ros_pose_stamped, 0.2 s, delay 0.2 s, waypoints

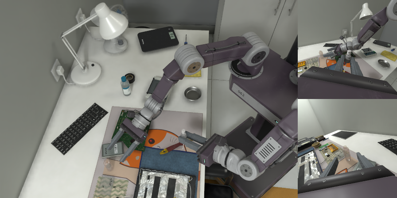R 714 -268 65, 92 16 -37, 17 -99 0, 70. L 493 -94 203, 22 -91 -36, -97 -16 -19, 23. Camera 810 236 1109, -29 -50 -82, -80 59 -8
right_pose: {position: {x: 0.7145, y: -0.2678, z: 0.0647}, orientation: {x: -0.825, y: -0.071, z: -0.559, w: 0.048}}
right_gripper: {position: 0.0700}
left_pose: {position: {x: 0.4927, y: -0.0944, z: 0.2032}, orientation: {x: 0.591, y: -0.574, z: 0.479, w: 0.302}}
left_gripper: {position: 0.0227}

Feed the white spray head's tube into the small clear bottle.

right_pose: {position: {x: 0.7146, y: -0.2657, z: 0.0651}, orientation: {x: -0.825, y: -0.070, z: -0.559, w: 0.044}}
left_pose: {position: {x: 0.4969, y: -0.0651, z: 0.2212}, orientation: {x: 0.626, y: -0.446, z: 0.525, w: 0.365}}
left_gripper: {position: 0.0167}
